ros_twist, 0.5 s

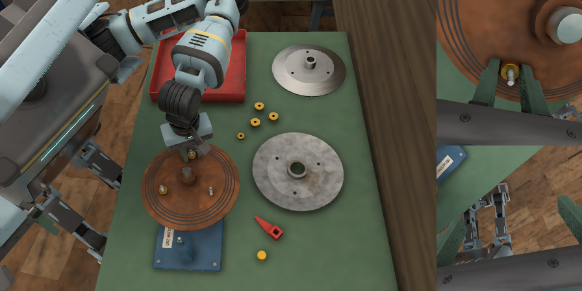R 354 -247 355, 0 0 -100, 0 -100 0, 110. L 383 146 128, 0 -1 -100, -67 -74 0, 25. Base. Camera 712 -210 882, -31 45 -84, 87 49 -6

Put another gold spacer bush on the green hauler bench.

right_twist: {linear: {x: 0.000, y: 0.000, z: 0.000}, angular: {x: 0.00, y: 0.00, z: 0.00}}
right_gripper: {position: 0.110}
left_twist: {linear: {x: 0.000, y: 0.003, z: 0.049}, angular: {x: 0.00, y: 0.00, z: 0.01}}
left_gripper: {position: 0.000}
cmd_vel: {linear: {x: 0.000, y: 0.000}, angular: {z: 0.000}}
